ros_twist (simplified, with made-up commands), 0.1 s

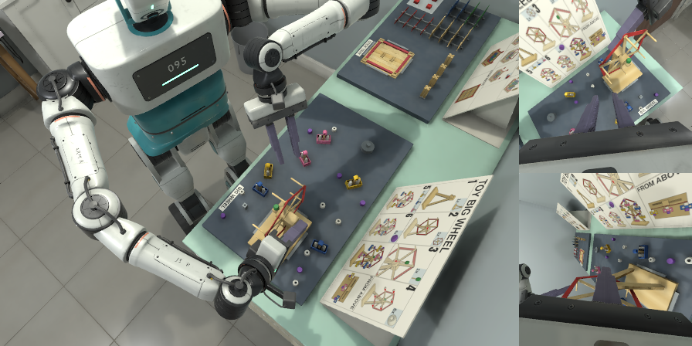R 571 27 187, -21 84 -50, 12 -48 -87, 0. L 423 109 242, 41 -6 -91, -26 -96 -6, 32. Base. Camera 744 -178 972, -39 24 -89, 60 80 -5

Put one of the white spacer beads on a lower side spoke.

right_twist: {linear: {x: 0.000, y: 0.000, z: 0.000}, angular: {x: 0.00, y: 0.00, z: 0.00}}
right_gripper: {position: 0.000}
left_twist: {linear: {x: -0.061, y: 0.198, z: -0.083}, angular: {x: -0.01, y: 0.29, z: -1.25}}
left_gripper: {position: 0.032}
cmd_vel: {linear: {x: 0.000, y: 0.000}, angular: {z: 0.00}}
